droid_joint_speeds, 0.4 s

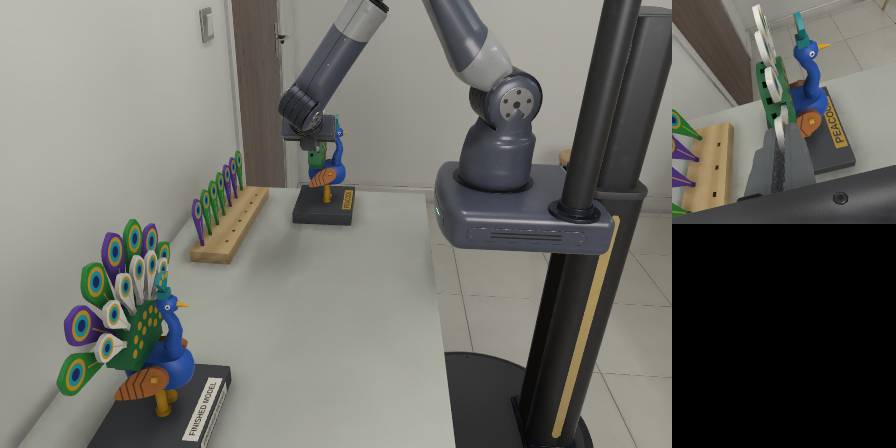R joints -11 44 102 -61 68 143, 450 -107 993, 0 -82 -57, -100 0 0, 5. Torso joints 576. Base. Camera 297 1065 1392, 8 -88 -46, -100 -9 0

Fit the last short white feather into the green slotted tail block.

[0.04, 0.02, 0.01, -0.04, -0.04, 0.02, 0.94, 0.000, 0.000, 0.000, 0.000]
